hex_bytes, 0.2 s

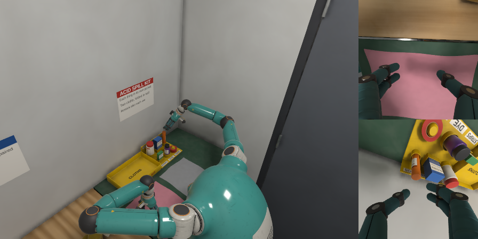R -61 925 1329, -57 82 7, -14 -2 -99, 33, tips 0 -26 145, 12 24 147, -12 25 147. L -121 1064 711, 2 100 -2, -78 3 62, 76, tips 0 47 145, 12 -46 146, -12 -46 146. Base. Camera 1117, 2 55 84, 100 -3 0

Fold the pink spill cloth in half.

800800800800800800BBB800800800800800800800800800800800800800800800658800800800800800800800800800757800800
